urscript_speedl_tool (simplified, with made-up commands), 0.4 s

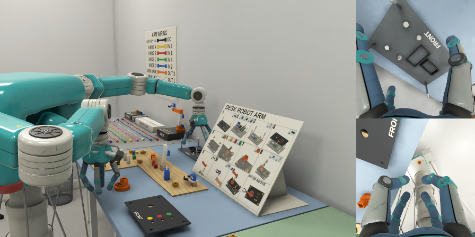R -219 362 884, 0 100 0, -100 0 -9, 34, tips 0 -24 123, 24 0 123, 0 24 123, -24 0 123. L 93 393 1507, 0 100 0, -93 0 -37, 126, tips 0 73 123, 96 0 108, 0 -73 123, -96 0 108. Base. Camera 450, 0 19 98, 100 1 0

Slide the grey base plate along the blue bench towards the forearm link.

right: speedl(in_tool([0.000, 0.000, 0.000, 0.00, 0.00, 0.00]), a=5)
right: rq_move(186)
right: set_thumb([0.000, 0.000, 0.000])
right: set_index([0.000, 0.000, 0.000])
right: set_middle([0.000, 0.000, 0.000])
right: set_ring([0.000, 0.000, 0.000])
left: speedl(in_tool([0.004, 0.012, 0.098, -0.02, 0.00, 0.00]), a=5)
left: rq_move(0)
left: set_thumb([0.000, 0.000, 0.000])
left: set_index([0.000, 0.000, 0.000])
left: set_middle([0.000, 0.000, 0.000])
left: set_ring([0.000, 0.000, 0.000])
set_base([0.000, 0.000, 0.000])
